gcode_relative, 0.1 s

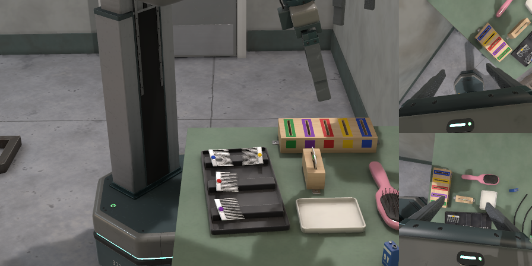R 813 -350 227, 19 17 -97, 65 -76 0, 128. L 703 -36 259, 0 0 -100, 0 -100 0, 128. Camera 1450 -1370 759, -60 64 -48, 74 67 -3

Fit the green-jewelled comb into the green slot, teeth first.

T1 G91 G1 X0.1 Y-0.2 Z-8.4
T2 G91 G1 X-0.2 Y0.1 Z-8.2
